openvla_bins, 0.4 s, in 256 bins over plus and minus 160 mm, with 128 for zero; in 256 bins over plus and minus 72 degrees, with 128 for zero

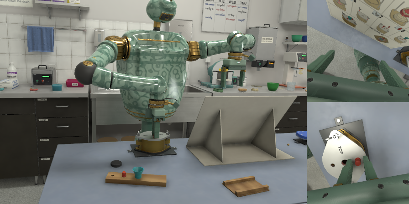R 9 138 1074, -4 98 20, 24 20 -95, 26. L 385 -86 1208, -4 98 20, -87 6 -48, 110. Base. Camera 443, 4 -98 -20

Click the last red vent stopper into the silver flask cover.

127 110 122 128 129 128 60 128 128 128 128 128 128 255 128 128 128
